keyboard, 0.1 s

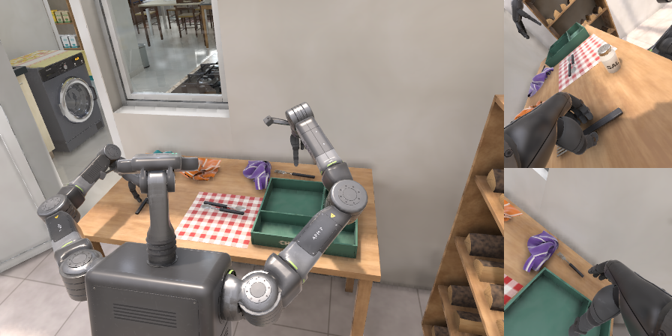R 125 634 1080, 0 100 0, 21 0 98, 96, tips 15 -12 123, 21 106 124, 4 106 125, -13 107 122, -28 104 102. L -487 826 1115, 0 100 0, -98 0 18, 25, tips 15 -27 124, 21 -67 125, 4 -68 125, -13 -68 121, -27 -70 109. Base. Camera 1605, -3 53 85, 100 6 0

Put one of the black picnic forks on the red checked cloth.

-
